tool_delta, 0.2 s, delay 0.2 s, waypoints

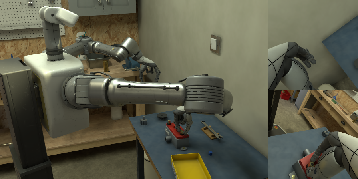R 191 607 1009, 0 100 -1, -72 0 69, 5, tips 16 36 134, 17 67 135, 7 47 80, -11 44 71. L 69 509 1414, 0 100 0, -96 0 -26, 67, tips 12 -9 134, 26 -92 136, 6 -93 136, -11 -44 71. Base. Camera 692, -1 37 93, 100 4 0

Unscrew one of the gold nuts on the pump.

R500500501499500496496t501504500i500497500m500500500r500500499 L499499501500500498499t500500500i500500500m500500500r500500500 B500500500
